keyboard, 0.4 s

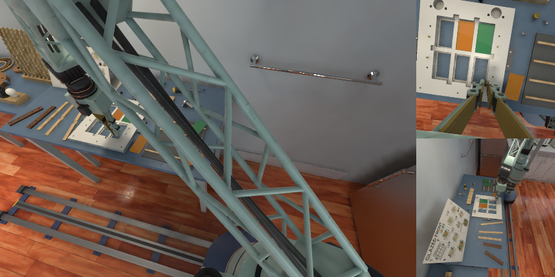R -447 649 494, 0 100 1, 97 0 -24, 9. Base. Camera 1582, 0 82 57, 100 0 0

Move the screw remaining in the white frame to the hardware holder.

> d24 r12 w97 x8
